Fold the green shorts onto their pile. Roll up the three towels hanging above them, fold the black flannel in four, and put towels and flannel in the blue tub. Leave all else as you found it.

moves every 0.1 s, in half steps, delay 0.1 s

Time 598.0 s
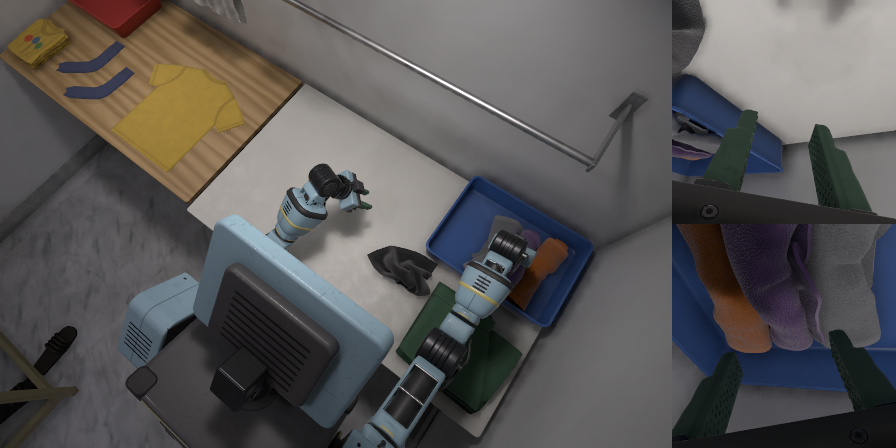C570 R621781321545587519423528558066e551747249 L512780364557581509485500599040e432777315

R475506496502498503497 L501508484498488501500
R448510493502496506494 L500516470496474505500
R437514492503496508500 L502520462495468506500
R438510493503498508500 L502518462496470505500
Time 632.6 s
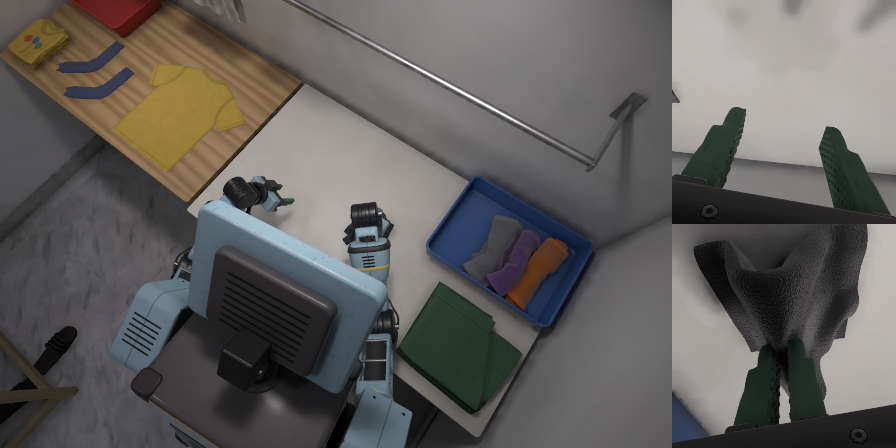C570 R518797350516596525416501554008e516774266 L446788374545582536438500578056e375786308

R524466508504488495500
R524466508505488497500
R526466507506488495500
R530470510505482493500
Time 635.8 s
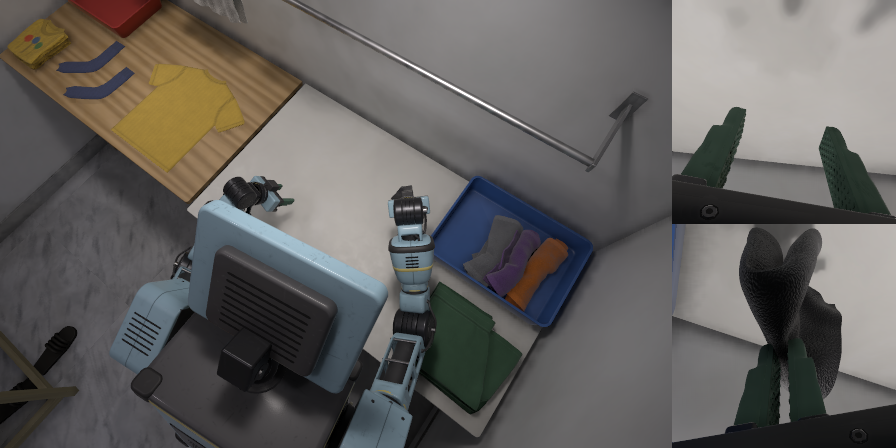C570 R544775360516586549402520497008e539766265 L445788374545582536438500578056e375786308

hold
hold
hold
hold
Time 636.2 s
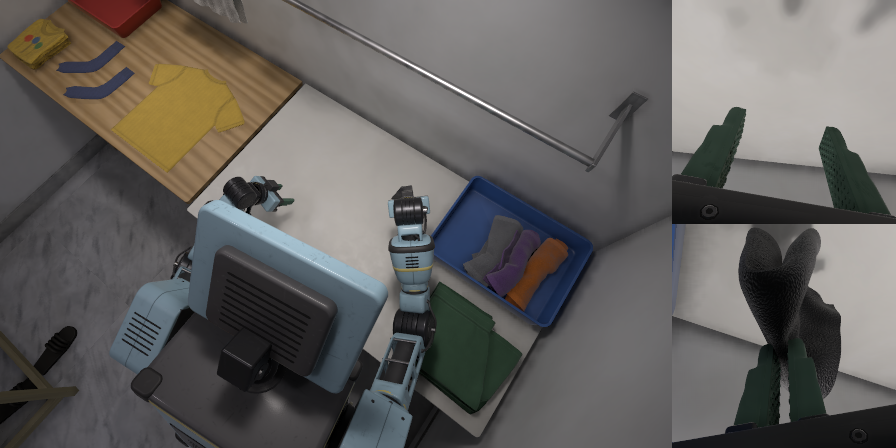C570 R544775360516586549402520497008e539766265 L445788374545582536438500578056e375786308

hold
hold
hold
hold
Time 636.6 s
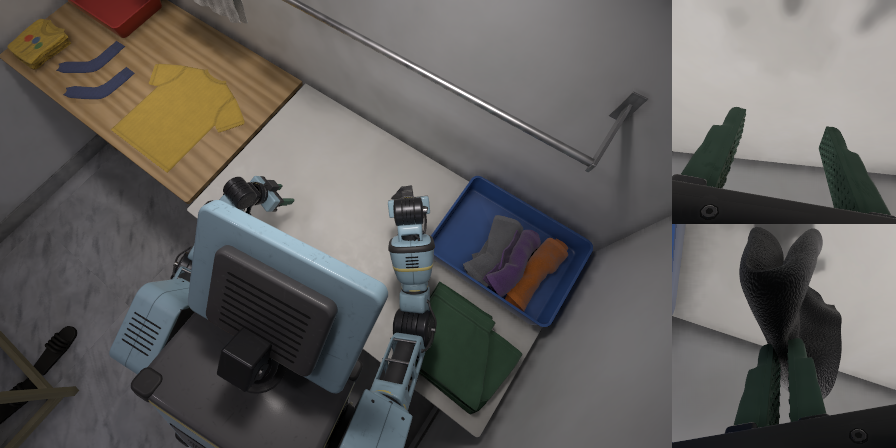C570 R544775360516586549402520497008e539766265 L445788374545582536438500578056e375786308

hold
hold
hold
hold
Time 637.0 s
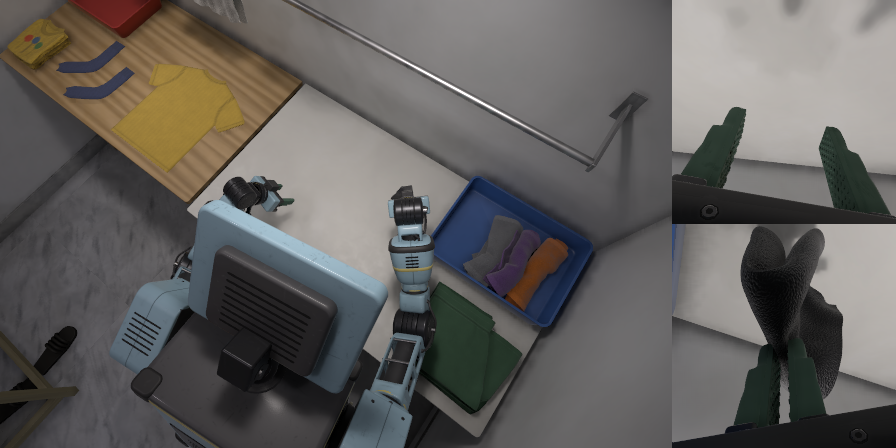C570 R544775360516586549402520497008e539766265 L445788374545582536438500578056e375786308

hold
hold
hold
hold
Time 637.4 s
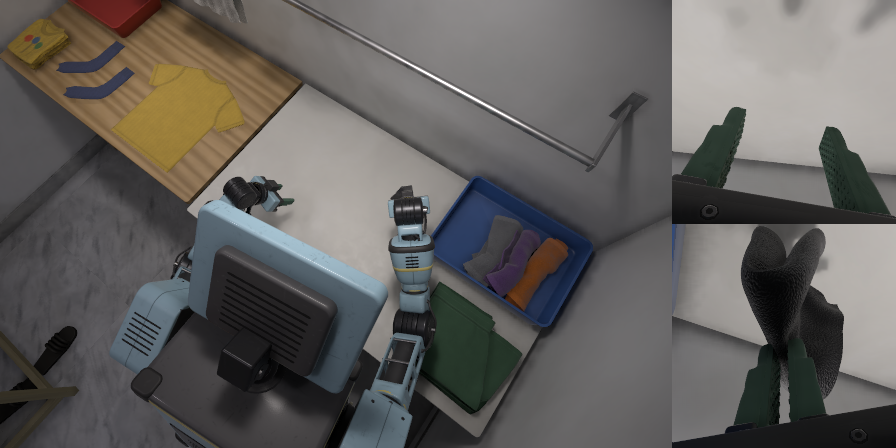C570 R544775360516586549402520497008e539766265 L445788374545582536438500578056e375786308

hold
hold
hold
hold
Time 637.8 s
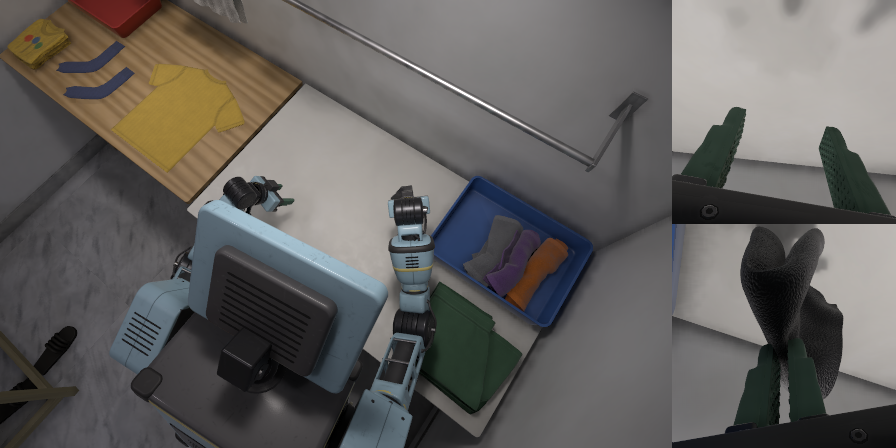C570 R544775360516586549402520497008e539766265 L445788374545582536438500578056e375786308

hold
hold
hold
hold
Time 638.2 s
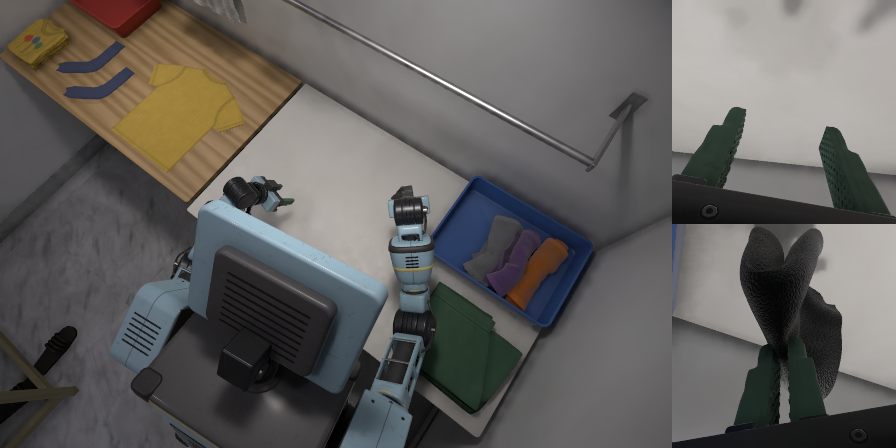C570 R544775360516586549402520497008e539766265 L445788374545582536438500578056e375786308

hold
R514490506502490495500
R528478510502482490500
R533474512503480487500
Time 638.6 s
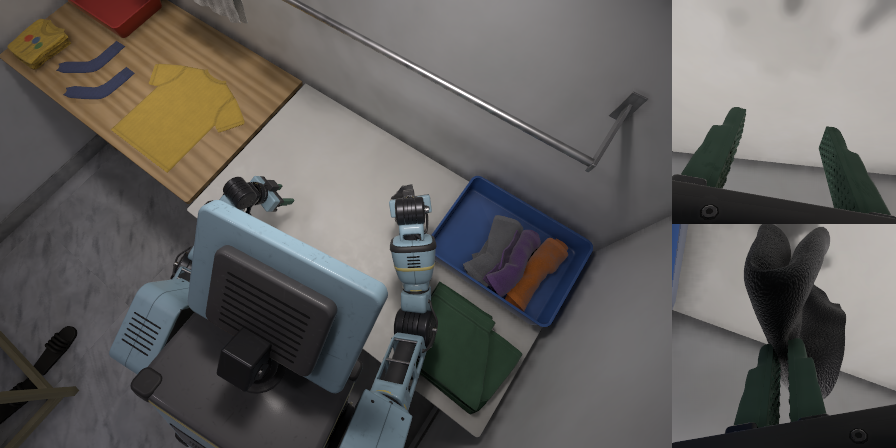C570 R547773361516585551403523491008e542764266 L445788374545582536438500578056e375786308

R531474511503482487500
R531474511503482487500
R531474511503480489500
R531476511505480488500
